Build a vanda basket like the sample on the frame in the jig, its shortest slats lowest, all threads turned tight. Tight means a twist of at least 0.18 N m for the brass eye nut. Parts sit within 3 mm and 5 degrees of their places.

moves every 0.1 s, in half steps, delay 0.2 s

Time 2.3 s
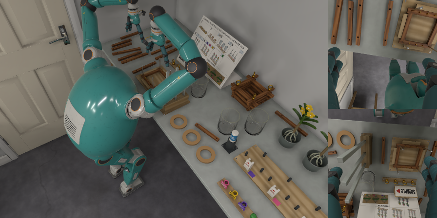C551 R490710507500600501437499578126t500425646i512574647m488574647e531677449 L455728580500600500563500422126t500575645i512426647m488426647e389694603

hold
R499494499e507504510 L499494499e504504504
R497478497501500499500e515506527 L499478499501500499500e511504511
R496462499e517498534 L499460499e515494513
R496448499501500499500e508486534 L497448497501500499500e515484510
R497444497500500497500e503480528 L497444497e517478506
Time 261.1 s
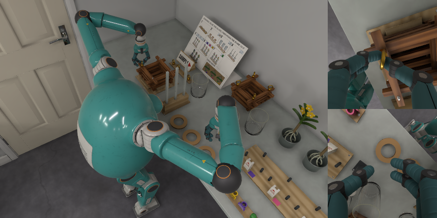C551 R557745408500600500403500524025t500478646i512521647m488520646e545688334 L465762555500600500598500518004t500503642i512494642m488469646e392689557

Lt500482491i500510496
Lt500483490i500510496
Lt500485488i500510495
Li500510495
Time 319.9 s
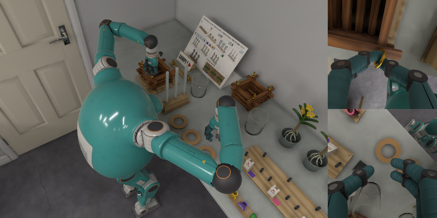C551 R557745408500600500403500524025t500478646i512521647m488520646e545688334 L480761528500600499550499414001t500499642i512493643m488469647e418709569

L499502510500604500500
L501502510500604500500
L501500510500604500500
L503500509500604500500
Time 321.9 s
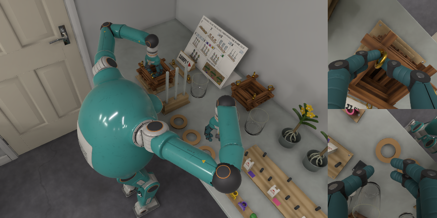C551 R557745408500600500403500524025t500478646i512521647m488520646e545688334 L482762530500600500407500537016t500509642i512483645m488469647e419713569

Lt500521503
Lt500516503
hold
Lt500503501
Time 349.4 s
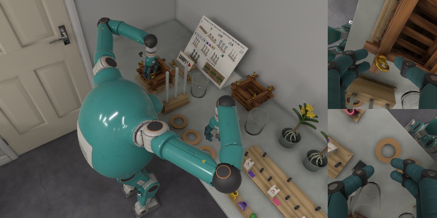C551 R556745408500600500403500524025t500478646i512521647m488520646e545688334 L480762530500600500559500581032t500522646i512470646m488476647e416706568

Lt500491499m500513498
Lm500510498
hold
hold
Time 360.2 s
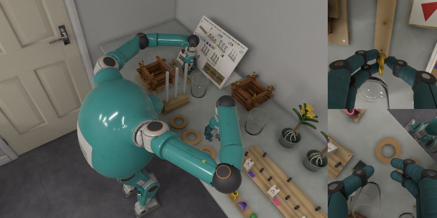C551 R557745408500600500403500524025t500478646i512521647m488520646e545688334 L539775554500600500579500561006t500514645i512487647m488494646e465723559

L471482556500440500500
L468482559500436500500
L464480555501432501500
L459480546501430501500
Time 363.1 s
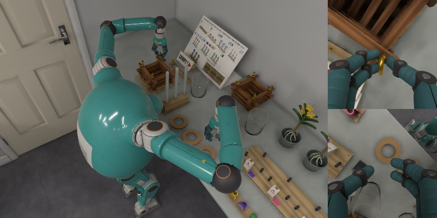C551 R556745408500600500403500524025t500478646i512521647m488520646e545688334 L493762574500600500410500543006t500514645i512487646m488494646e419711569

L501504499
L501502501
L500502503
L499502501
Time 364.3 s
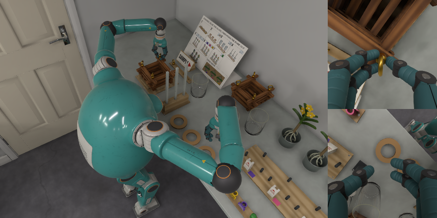C551 R557745408500600500403500524025t500478646i512521647m488520646e545688334 L493765574500600500410500543006t500513645i512487646m488493646e419712569

L496502501i500506498
Lt500495498i500507498m500502499
L500502500m500503499
Li500508497
hold
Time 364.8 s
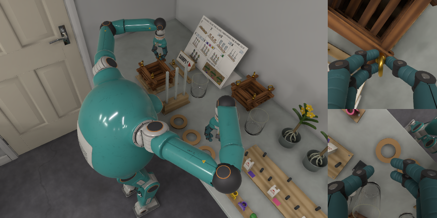C551 R556745408500600500403500524025t500478646i512521647m488520646e545688334 L493765574500600500410500543005t500513645i512487646m488494646e419712569

hold
L500500500500522500500
L500500500500550500500
L501500501499580499500
L501500501499602499500
L501500499500612500500
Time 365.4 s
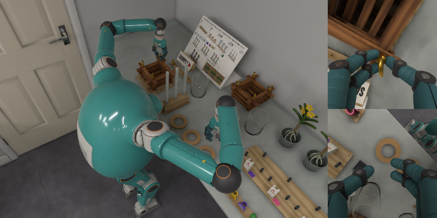C551 R557745408500600500403500524025t500478646i512521647m488520646e545688334 L493765574500600500423500564005t500513645i512487646m488495646e419712569

L501500499500616500500t500495498m500499500
L501500499500616500500
L500500497500614500500
L500500497500614500500
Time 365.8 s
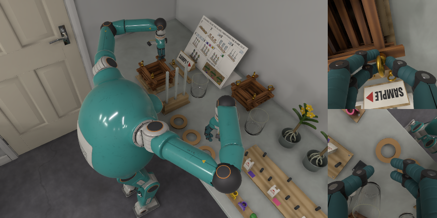C551 R557745408500600500403500524025t500478646i512521647m488520646e545688334 L493765574500600500496500600004t500513645i512487646m488495646e419713569

L500500497499616501500m500501500
L500500497499616501500t500497499i500506498m500499500
L499500499499614499500
L499500499499614499500
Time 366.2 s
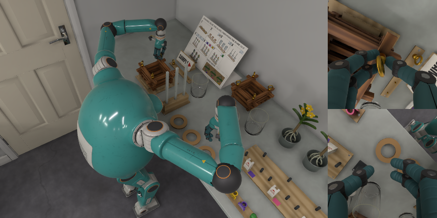C551 R556745408500600500403500524025t500478646i512521647m488520646e545688334 L494765574500600500573500568004t500513645i512487646m488495646e420714569

L497500500500614500500
L497500500500616500500t500496498i500507498
L497500500499614499500i500506498
L497500500499614499500i500506498
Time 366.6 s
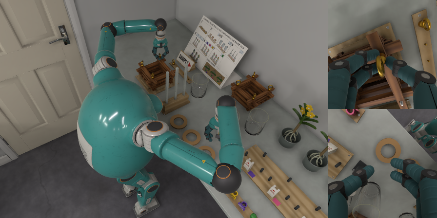C551 R556745408500600500403500524025t500478646i512521647m488520646e545688334 L493765573500600500600500490005t500513645i512488646m488495646e419714569

L497500500500616500500t500495498i500507498m500500501
L499500501500616500500i500506498
L499500501499614499500t500496498
L497500503499614499500t500496499m500499500
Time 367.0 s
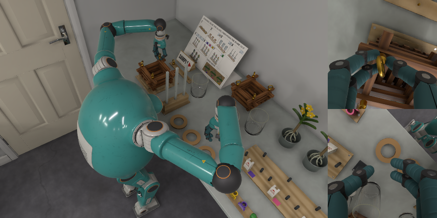C551 R556745408500600500403500524025t500478646i512521647m488520646e545688334 L493765573500600500557500418004t500513645i512488646m488495646e419714569

L500500503500614500500
L500500503500616500500
L500500503497616500500
L500500503497616500500t500495498
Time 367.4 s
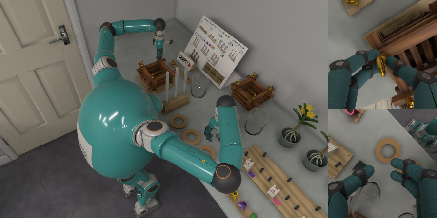C551 R556745408500600500403500524025t500478646i512521647m488520646e545688334 L492765573500600500476500403005t500513645i512488646m488495646e418714569

L501500501500610500500t500494498
L501500501500590500500
L501500501500566500500t500494497i500507497m500499500
L501500501500536500500m500501500
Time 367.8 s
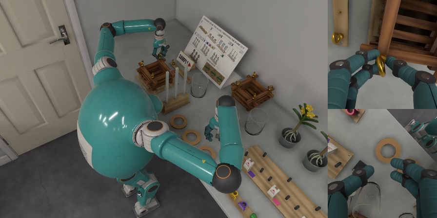C551 R556745408500600500403500524025t500478646i512521647m488520646e545688334 L492765574500600500412500452004t500513645i512488646m488495646e418714569

hold
L500500500500502500500i500507498m500500501
hold
hold
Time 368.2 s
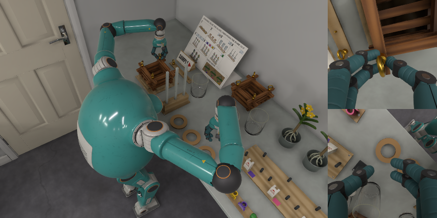C551 R556745408500600500403500524025t500478646i512521647m488520646e545688334 L492765574500600500404500473004t500513645i512488646m488496646e418715569

Lt500495498i500505498
L500498500t500498500i500502500
Lt500501500i500499500m500499500
Lt500502500i500498500m500498500
Lt500503500i500497500m500496500
Lt500504500i500496500m500495500
Lt500502500m500495500
Lt500500499m500496500
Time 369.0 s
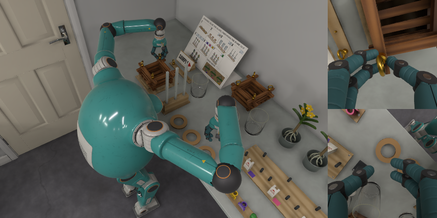C551 R556745408500600500403500524025t500478646i512521647m488520646e545688334 L492765574500600500404500473009t500516645i512485647m488494646e418714569

Lt500504500i500498500
Li500498499m500498499
Lt500505501m500498500
Lt500505501i500497500m500498500
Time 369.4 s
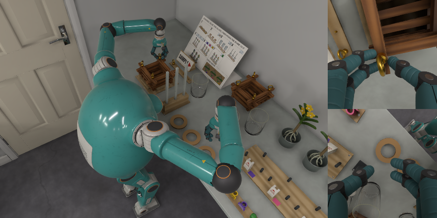C551 R556745408500600500403500524025t500478646i512521647m488520646e545688334 L492765574500600500404500473016t500519645i512482647m488490646e418714569

Lt500505500i500496500m500498499
Lt500504500i500496501m500498500
Lt500504500i500496501m500498500
Lt500505500i500496500m500497500
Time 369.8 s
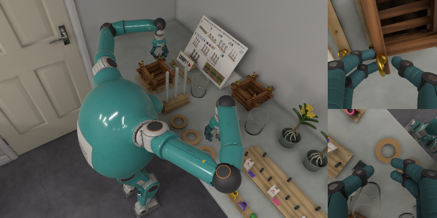C551 R556745408500600500403500524025t500478646i512521647m488520646e545688334 L492765574500600500404500473025t500525646i512479646m488488645e418714569

Lt500505500m500497500
Lt500504500i500497500m500497500
Li500496500m500496500
Li500496500m500496500
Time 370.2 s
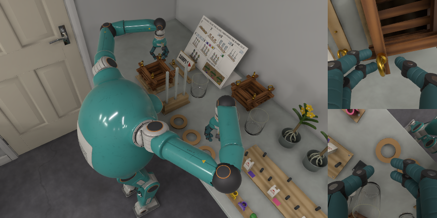C551 R556745408500600500403500524025t500478646i512521647m488520646e545688334 L492765574500600500404500473034t500530646i512475646m488485645e418714569

Lt500501500i500496500m500496501
Li500497500m500495501
hold
Lm500496500
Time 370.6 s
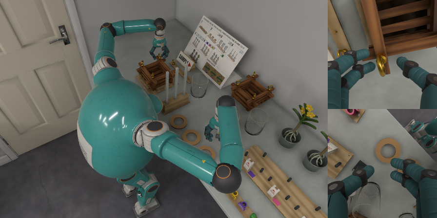C551 R556745408500600500403500524025t500478646i512521647m488520646e545688334 L492765574500600500404500473039t500532646i512470646m488480646e418714569

Lm500496500
Lm500496500
Lm500496500
Lm500496500
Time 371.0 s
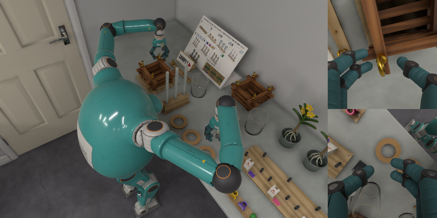C551 R556745408500600500403500524025t500478646i512521647m488520646e545688334 L492765574500600500404500473043t500532646i512469646m488475646e418714569

Lm500496500
Lm500496500
hold
hold
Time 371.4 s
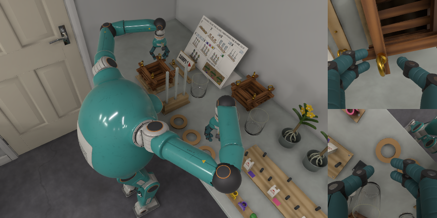C551 R556745408500600500403500524025t500478646i512521647m488520646e545688334 L492765574500600500404500473045t500532646i512469646m488471646e418714569

L500500500500478500500
L499498501500454500500e497490500
L499496501500428500500
L499496501500408500500
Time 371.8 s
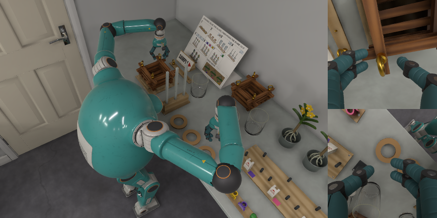C551 R556745408500600500403500524025t500478646i512521647m488520646e545688334 L492765574500600500407500462046t500532646i512469646m488469646e418714569

L497496500500400500500
L497496500501398501500
L499496499501398501500
L500496497500398500500
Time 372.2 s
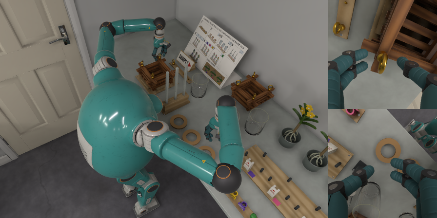C551 R556745408500600500403500524025t500478646i512521647m488520646e545688334 L492764574500600500451500413046t500532646i512469646m488469646e418713569

L500496497501398499500
L500496497501396501500
L500496497501398501500
L501496496500398500500
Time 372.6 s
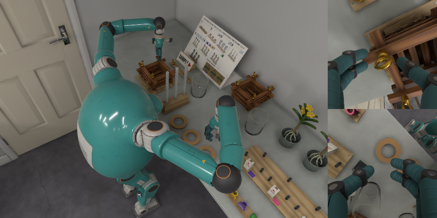C551 R556745408500600500403500524025t500478646i512521647m488520646e545688334 L492763574500600500526500403046t500532646i512469646m488469646e418712569

L503496497500398500500
L503496497500396500500
L503496497501398501500
L504496499501402501500
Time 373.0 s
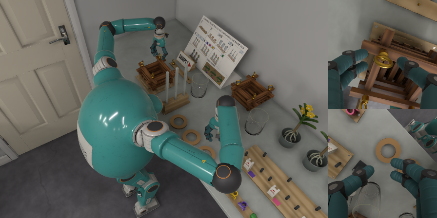C551 R556745408500600500403500524025t500478646i512521647m488520646e545688334 L492762573500600500586500448046t500532646i512469646m488469646e418712569

L504496499500418500500
L503498500500442500500
L500498500500468500500
hold
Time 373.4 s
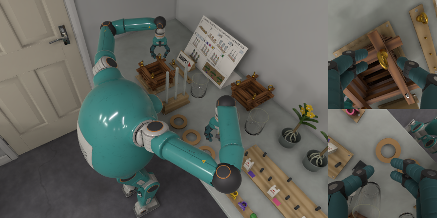C551 R557745408500600500403500524025t500478646i512521647m488520646e545688334 L493761573500600500599500512046t500532646i512469646m488469646e419712569

hold
hold
Lt500485500i500510501
Lt500481498i500516497
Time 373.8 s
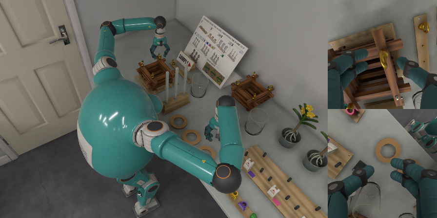C551 R556745408500600500403500524025t500478646i512521647m488520646e545688334 L493761573500600500598500521046t500532646i512469646m488469646e419712569

Lt500481497i500517496
Lt500481495i500517495
Lt500483495i500514496
Lt500482494i500513496
